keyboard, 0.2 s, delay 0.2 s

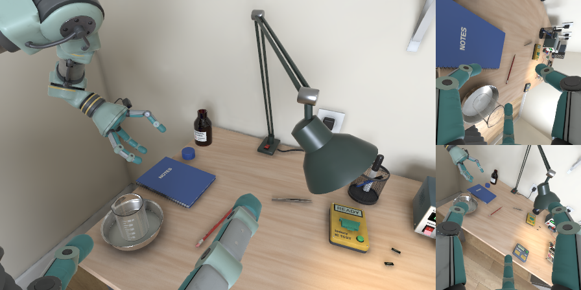R -35 192 100, 19 44 88, 96 11 -26, 142, tips 0 -82 147, 71 41 147, -71 41 147. L -192 380 562, 75 65 -14, 65 -67 37, 103, tips 0 60 146, 52 -30 146, -51 -29 146. Camera 551, 0 56 83, 100 0 0

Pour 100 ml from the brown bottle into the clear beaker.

L> d13 f1 w40 q7 l1
